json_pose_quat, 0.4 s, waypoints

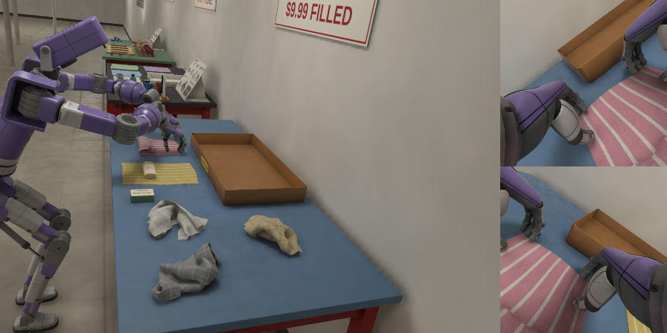R 624 50 22, -1 6 -100, 100 4 0, 39, tips 15 20 124, 21 74 125, 4 74 125, -13 74 122. L 637 214 22, -2 -7 -100, -98 20 1, 39, tips 15 -20 124, 21 -74 125, 4 -74 125, -13 -74 122. Base. Camera 257 -1722 694, 37 85 -37, 93 -35 12
{"right": {"position": [0.624, 0.050, 0.022], "rotation": [0.024, -0.693, -0.721, -0.022], "gripper": 0.039, "thumb": [0.015, 0.020, 0.124], "index": [0.021, 0.074, 0.125], "middle": [0.004, 0.074, 0.125], "ring": [-0.013, 0.074, 0.122]}, "left": {"position": [0.637, 0.214, 0.022], "rotation": [0.029, 0.631, -0.775, 0.019], "gripper": 0.039, "thumb": [0.015, -0.020, 0.124], "index": [0.021, -0.074, 0.125], "middle": [0.004, -0.074, 0.125], "ring": [-0.013, -0.074, 0.122]}, "base": [0.000, 0.000, 0.000]}

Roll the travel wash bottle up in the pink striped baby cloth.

{"right": {"position": [0.625, 0.050, 0.015], "rotation": [0.024, -0.693, -0.720, -0.023]}, "left": {"position": [0.638, 0.214, 0.016], "rotation": [0.028, 0.631, -0.775, 0.020], "gripper": 0.040, "ring": [-0.013, -0.073, 0.122]}}
